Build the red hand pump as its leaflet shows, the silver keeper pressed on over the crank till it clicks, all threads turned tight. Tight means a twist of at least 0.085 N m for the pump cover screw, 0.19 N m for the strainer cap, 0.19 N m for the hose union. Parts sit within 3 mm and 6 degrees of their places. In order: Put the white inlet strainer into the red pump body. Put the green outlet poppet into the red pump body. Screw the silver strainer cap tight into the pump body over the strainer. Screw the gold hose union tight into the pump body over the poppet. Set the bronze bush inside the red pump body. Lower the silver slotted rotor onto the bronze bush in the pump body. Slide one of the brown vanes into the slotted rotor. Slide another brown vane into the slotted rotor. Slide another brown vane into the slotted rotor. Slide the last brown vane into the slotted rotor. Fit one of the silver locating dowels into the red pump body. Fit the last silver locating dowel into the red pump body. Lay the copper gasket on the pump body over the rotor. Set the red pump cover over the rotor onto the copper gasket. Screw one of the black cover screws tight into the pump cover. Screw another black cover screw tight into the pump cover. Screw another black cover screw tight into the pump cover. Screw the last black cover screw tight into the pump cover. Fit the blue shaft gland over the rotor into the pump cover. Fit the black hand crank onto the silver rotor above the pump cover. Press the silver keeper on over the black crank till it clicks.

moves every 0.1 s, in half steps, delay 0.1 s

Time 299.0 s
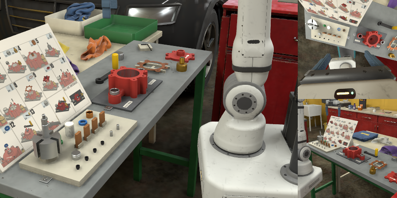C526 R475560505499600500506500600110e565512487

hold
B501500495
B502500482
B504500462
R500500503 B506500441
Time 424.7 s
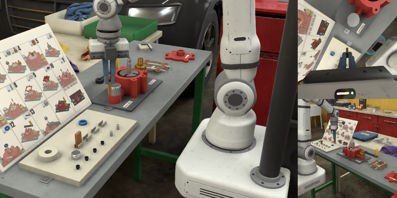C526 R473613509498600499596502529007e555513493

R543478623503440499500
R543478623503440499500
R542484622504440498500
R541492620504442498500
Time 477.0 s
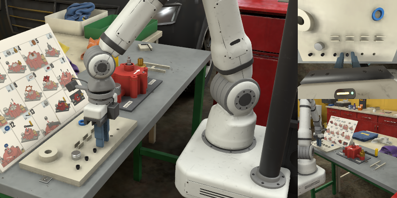C526 R471639462499600499532501595022e535517482

R500500500500500500478
hold
hold
hold
hold
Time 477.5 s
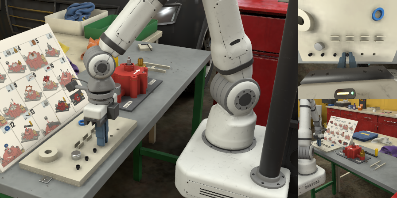C526 R471639462499600499532501595009e535517482

hold
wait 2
R500476500
R501456503500498500500
R505450522500484500500
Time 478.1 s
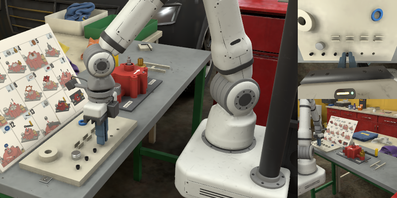C526 R470636462499600499532501595009e536517482

R510460544500466500500
R515466566500446500500
R520468578501432498500
R519468583503426499500
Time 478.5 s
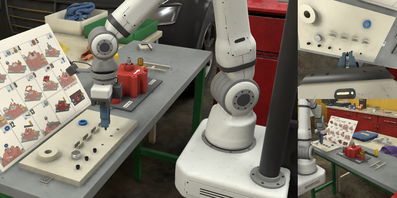C526 R473628471499600499505502600009e545514487

R519470583503426499500
R519472583502426501500
R520472585502426501500
R520472585503424499500
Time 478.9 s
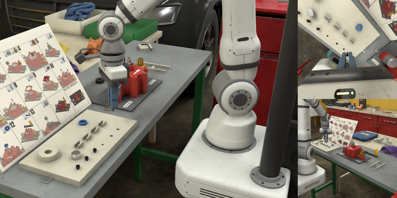C526 R477622488498600499455500589009e554513491

R520472585503424499500
R518474584503426499500
R520474585503426499500
R520476585503424499500
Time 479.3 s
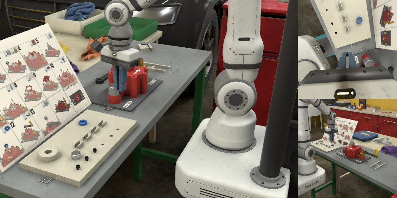C526 R481617505499600499416499555009e560512492

R519476587502424501500
R519476587500426500500
R519478587503426499500
R519482587503426499500
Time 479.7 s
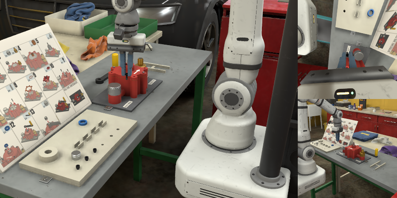C526 R485612522498600499400498506009e562512492

R520490585503426499500
R519504580503428499500
R516520569503434499500
R509536543501450498500
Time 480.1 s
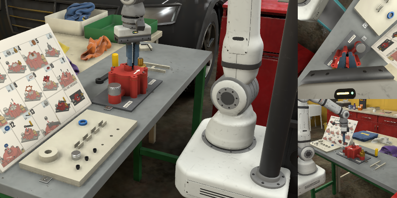C526 R489611538499600500410499456009e560512493

R504542519500466500500
R501528503500482500500
hold
R500500500502498501500
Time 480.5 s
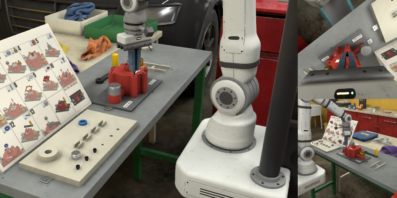C526 R489617542499600500421499438009e556513497

hold
R500500500500500500500
R500502500
R497506501
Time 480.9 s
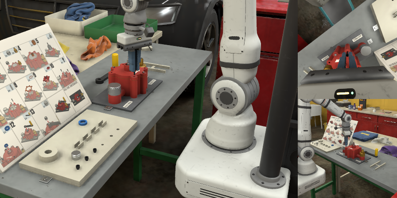C526 R489617542499600500422499438009e556513497

R497510501
R500512500
R500512500
R500512500
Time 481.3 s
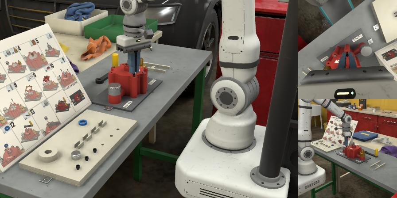C526 R489619542499600500421499438009e555513497

R500512500
R500512500
R500510500
hold
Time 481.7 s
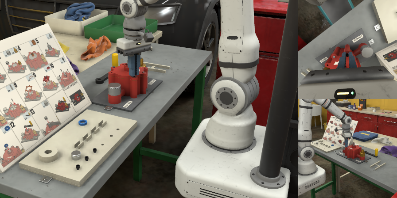C526 R489622543499600500421499438009e554513498

hold
R501502498500546500500
R500502500500592500500
R500502500500616500500
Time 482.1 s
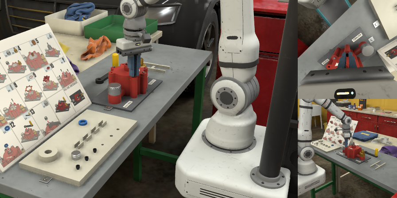C526 R489622543499600500411499454008e553513498

R500502500500618500500
R501502498500620500500
R501502498499620502500
R503502499499620502500
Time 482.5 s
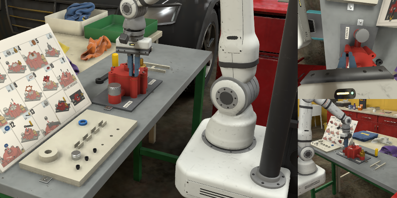C526 R489622543499600501406499534008e553513498

R503502499498620499500
R503502499498620499500
R503502499498620499500
R503502499498620499500
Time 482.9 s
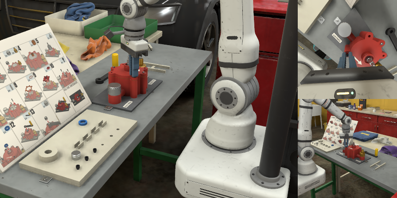C526 R489622543498600501461499592008e554513498

R503502499498620499500
R503502499498620499500
R503502499498620499500
R501502498498620499500
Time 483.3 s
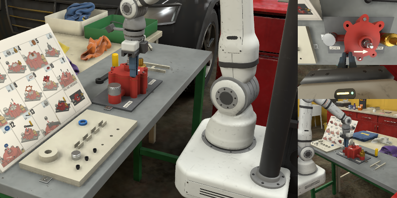C526 R489622543499600500541500591008e553513498

R501502498500620500500
R501502498500620500500
R501502498499620502500
R501502498497620501500
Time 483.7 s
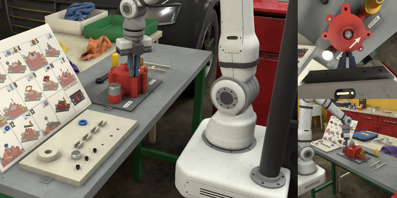C526 R489622543499600501595501531008e553513498

R501502498497620501500
R501502498498620499500
R501502498500620500500
R501502498500620500500
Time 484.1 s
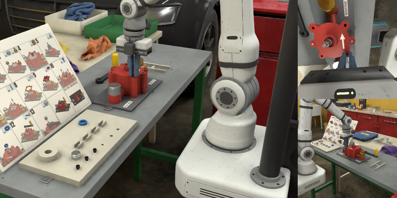C526 R489622543499600500587501451008e553513498

R501502498500620500500
R501502498497620501500
R501502498499620502500
R501502498500620500500
